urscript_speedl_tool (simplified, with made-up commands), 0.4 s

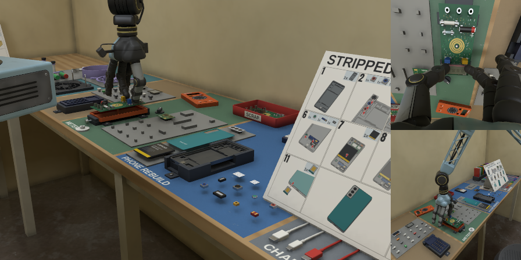R -204 320 1325, 0 100 -1, -59 1 81, 33, tips 0 -26 176, 30 97 176, 0 30 178, -30 95 176. Camera 390, -1 32 95, 100 2 0

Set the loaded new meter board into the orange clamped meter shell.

speedl(in_tool([-0.001, -0.001, 0.039, 0.00, 0.00, 0.00]), a=5)
rq_move(225)
set_thumb([0.000, 0.000, 0.000])
set_index([0.000, 0.000, 0.000])
set_middle([0.000, 0.000, 0.000])
set_ring([0.000, 0.000, 0.000])
